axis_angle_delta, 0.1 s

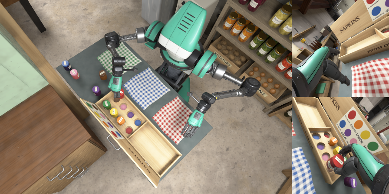R 589 -135 161, 0 0 -100, 92 40 0, 41, tips 16 17 125, 24 75 126, 6 72 125, -10 43 56, -22 42 51. L 523 329 155, 34 2 -94, -94 -7 -35, 96, tips 15 12 123, 21 -106 124, 4 -106 125, -13 -107 122, -28 -104 102. Base. Camera 902 237 1264, -33 -18 -93, -59 81 5

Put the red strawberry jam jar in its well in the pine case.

right position: 3.3 4.1 0.0; rotation: 0.09 -0.10 0.99 3.0; gripper: 2.6; thumb: 0.2 2.2 -0.4; index: -0.1 -1.2 -0.2; middle: 0.0 -0.8 -0.2; ring: 0.0 0.0 0.0; little: 0.0 0.0 0.0
left position: 0.0 0.0 0.0; rotation: -0.86 -0.21 -0.45 0.1
base: 0.0 0.0 0.0
